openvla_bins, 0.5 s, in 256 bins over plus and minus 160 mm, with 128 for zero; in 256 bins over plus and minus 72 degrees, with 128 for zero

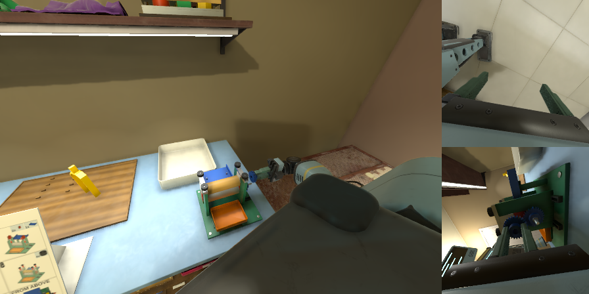R 165 130 679, -95 20 -26, 1 81 59, 25. L -258 998 381, 1 81 59, -83 33 -44, 110. Base. Camera 1447, 0 -81 -59

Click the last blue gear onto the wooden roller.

125 128 127 128 127 129 0 128 128 128 128 128 128 255 128 128 128
